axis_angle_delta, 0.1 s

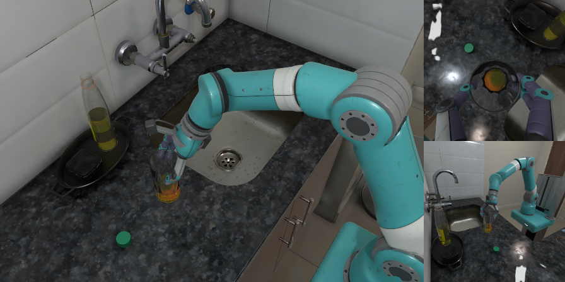R 530 88 996, 34 35 -87, 70 -71 -1, 56, tips 0 -34 122, 10 36 123, -10 36 123. Camera 157 436 1685, 38 -52 -77, -81 -59 -1

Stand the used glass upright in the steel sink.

position: 0.9 -5.2 0.2; rotation: 0.00 0.00 -1.00 7.6; gripper: 4.1; thumb: 0.0 1.8 -0.3; index: 0.0 -1.4 -0.2; middle: 0.0 -1.3 -0.1
